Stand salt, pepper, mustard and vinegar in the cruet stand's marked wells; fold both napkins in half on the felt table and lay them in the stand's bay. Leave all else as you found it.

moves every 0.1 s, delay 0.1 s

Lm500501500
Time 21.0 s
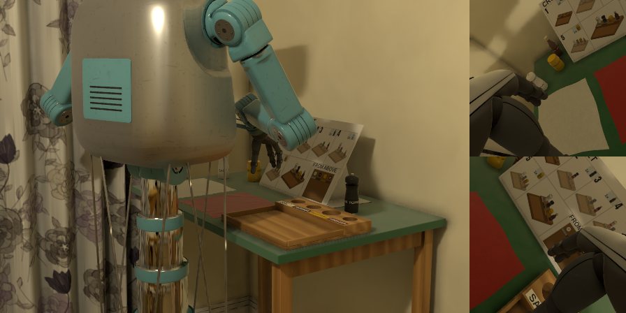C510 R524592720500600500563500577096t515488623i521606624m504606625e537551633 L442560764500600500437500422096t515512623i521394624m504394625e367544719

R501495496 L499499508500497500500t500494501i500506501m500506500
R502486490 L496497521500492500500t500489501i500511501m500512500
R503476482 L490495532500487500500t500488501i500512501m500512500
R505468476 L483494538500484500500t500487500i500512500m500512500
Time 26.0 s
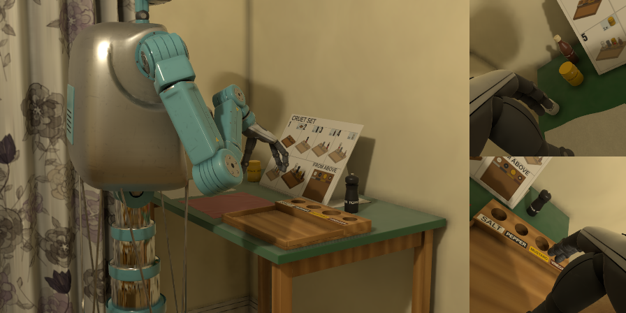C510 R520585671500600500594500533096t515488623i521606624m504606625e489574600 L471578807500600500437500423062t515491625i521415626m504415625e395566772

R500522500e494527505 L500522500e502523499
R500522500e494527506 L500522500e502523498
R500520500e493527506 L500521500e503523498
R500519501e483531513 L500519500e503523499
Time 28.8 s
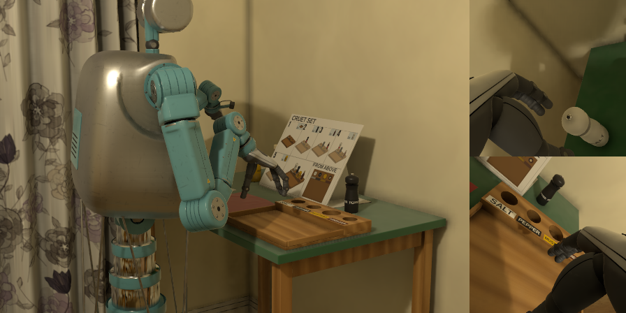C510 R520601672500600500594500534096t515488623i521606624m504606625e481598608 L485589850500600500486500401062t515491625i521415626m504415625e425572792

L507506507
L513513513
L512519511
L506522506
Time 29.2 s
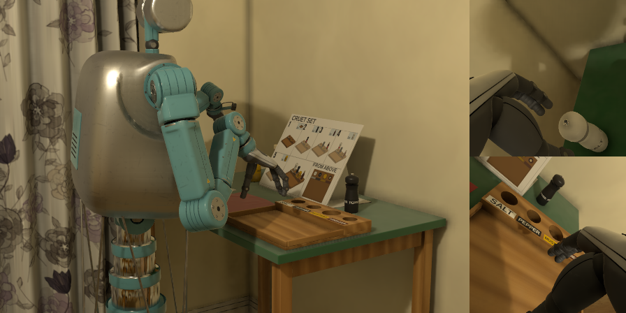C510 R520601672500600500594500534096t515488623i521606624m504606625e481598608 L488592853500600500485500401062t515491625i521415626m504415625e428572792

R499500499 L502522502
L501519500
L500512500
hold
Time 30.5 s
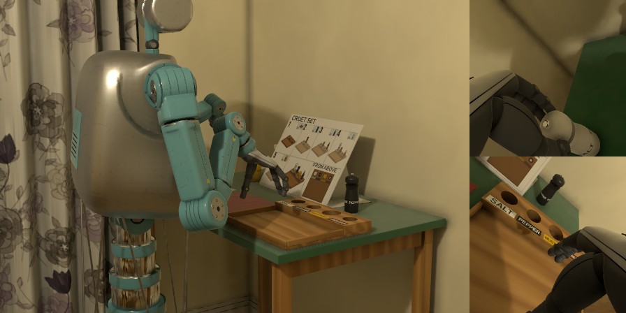C510 R520601671500600500594500534096t515488623i521606624m504606625e481598608 L490602854500600500485500401038t515481625i521428626m504429626e429574790

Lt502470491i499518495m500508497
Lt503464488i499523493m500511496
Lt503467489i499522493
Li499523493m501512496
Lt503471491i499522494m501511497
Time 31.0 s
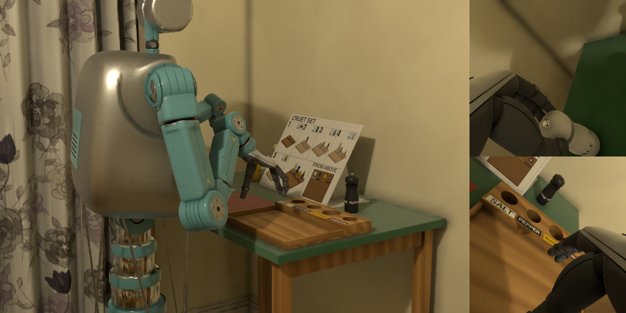C510 R520601671500600500594500534096t515488623i521606624m504606625e481598608 L490602854500600500485500401033t515478624i521429625m504430625e429575790

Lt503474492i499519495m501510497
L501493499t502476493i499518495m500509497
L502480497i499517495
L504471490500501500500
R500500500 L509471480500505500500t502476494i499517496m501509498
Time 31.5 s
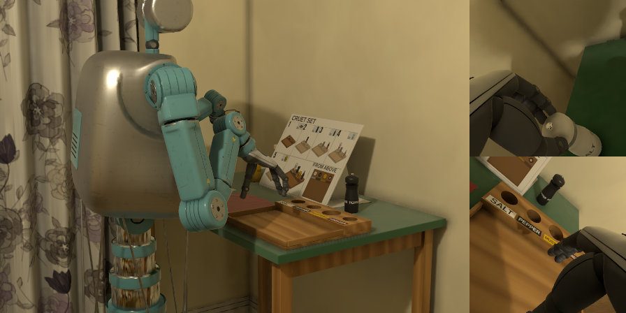C510 R520601672500600500594500534096t515488623i521606624m504606625e481598608 L490597853500600500485500401031t515477624i521431625m504431625e429574790

L514478469500509500500
L519486461500513500500e499503498
L521492455499515500500
L522493453499515500500
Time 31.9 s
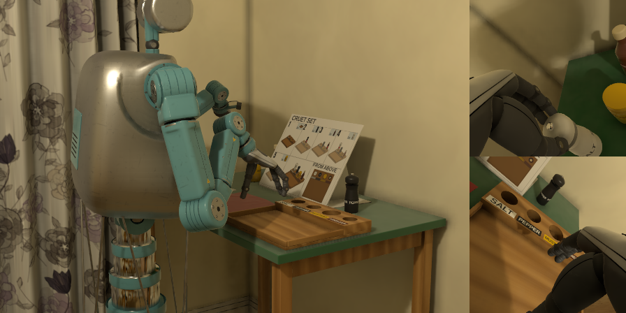C510 R520602672500600500594500533096t515488623i521606624m504606625e481598608 L497588839500600501471501404031t515477624i521431626m504432625e430574790

L522493452500515500500
L523493451500515500500
L523493451499514500500
L523493452499514500500
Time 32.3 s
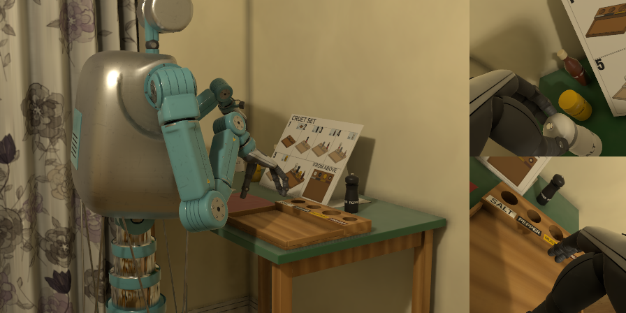C510 R520601672500600500594500534096t515488623i521606624m504606625e481598608 L506586819500600501451501413031t515477625i521431626m504432625e432577787

L522493452499515500500
L522493452499515500500
L523493452500515500500
L523493452500514500500
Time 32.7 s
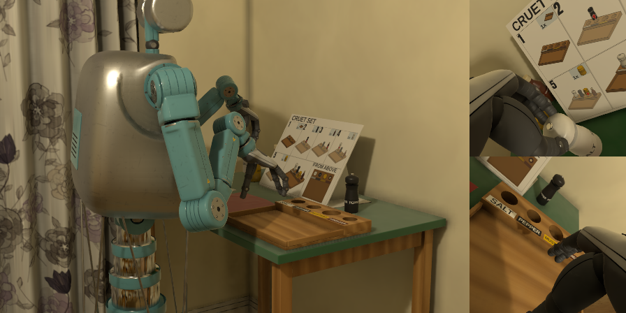C510 R520601672500600500594500534096t515488623i521606624m504606625e481598608 L515583798500600500433500426031t515477625i521431626m504432625e440578784

L522493452500514500500
L522493452499515500500
L523493452499515500500
L523493451499515500500
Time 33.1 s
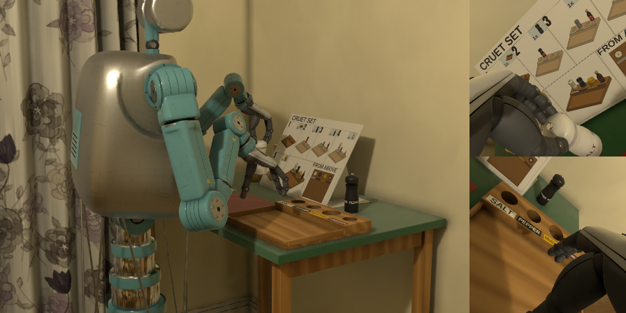C510 R520601672500600500594500534096t515488623i521606624m504606625e481598608 L525580777500600501419500442031t515477625i521431626m504432625e450579779

L522493451500514500500
L522493452500514499500
L522494454500515499500
L521495457499517500500
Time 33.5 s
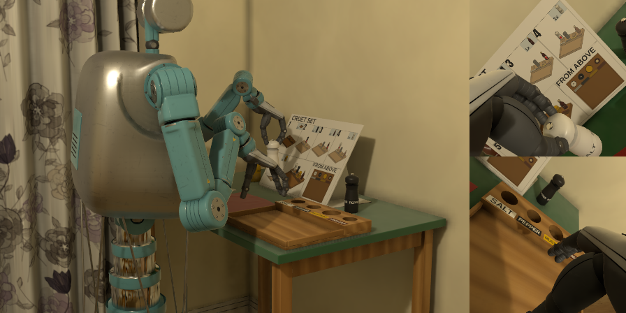C510 R520602672500600500594500534096t515488623i521606624m504606625e481598608 L534577756500600501408501460031t515477625i521431626m504432625e462578771

L520497458499516500500
L520500456500512500500t503476493i499516495e519491489
L521505454500511500500e518488493
L522510454500512499500e516485497
